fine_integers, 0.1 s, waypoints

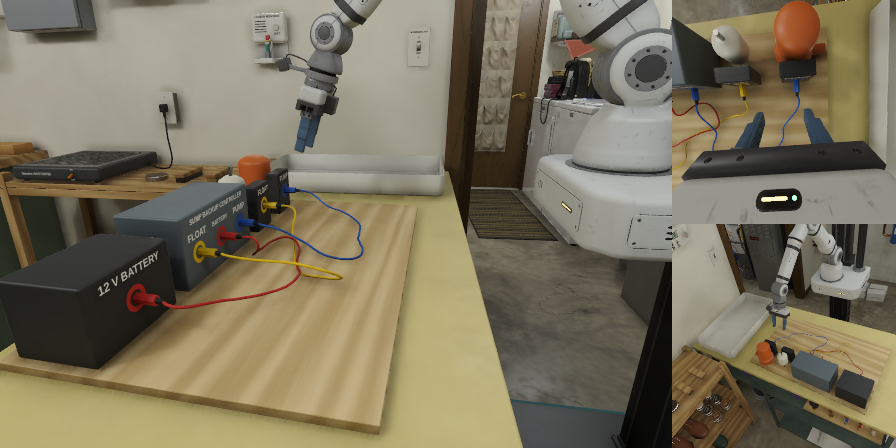R 651 -80 177, 30 -1 -96, -4 -100 0, 56. Base. Camera 410 803 308, 18 -93 -33, -98 -19 -2
65099,-8029,17684,30974,-578,4685,5620,0,0,0

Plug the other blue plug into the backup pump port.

61067,-4061,22959,30841,-583,5219,6977,-15,0,0
